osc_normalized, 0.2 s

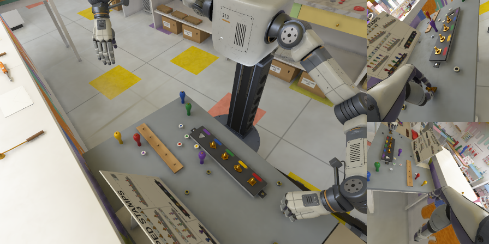R 540 -319 1113, 0 0 -100, 65 76 0, 96, tips 15 -12 123, 21 106 124, 4 106 125, -13 107 122, -28 104 102. L 498 548 886, 2 -2 -100, -62 78 -3, 3, tips 15 -33 124, 16 -58 126, 6 -44 70, -10 -40 62, -21 -40 56. Base. Camera 885 500 1638, -42 -48 -77, -71 70 -5

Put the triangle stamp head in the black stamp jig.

[0.000, 0.000, 0.000, 0.000, 0.000, 0.000, -1.00, 0.000, 0.000, 0.000, 0.000, 0.000, 0.000, 0.000, 0.000, 0.000, 0.000, 0.000, 0.000, 0.000, 0.000, 0.000, -0.002, -0.018, 0.126, 0.000, 0.001, 0.007, 1.00, 0.000, 0.000, 0.000, 0.001, 0.006, 0.001, 0.000, -0.001, -0.010, 0.000, 0.000, -0.009, -0.001, -0.003, -0.007, 0.000, 0.000, 0.000]
